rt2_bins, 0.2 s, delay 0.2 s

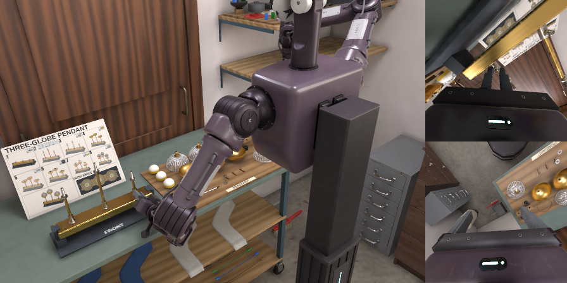R 424 -369 365, -7 -3 -100, 48 88 -6, 110. L 495 375 95, 100 1 0, 0 72 69, 15. Base. Camera -572 752 933, 72 -50 -49, -59 -81 -4

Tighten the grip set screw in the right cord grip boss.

0 128 128 128 128 128 128 0 128 128 128 128 128 128 255 128 128 128
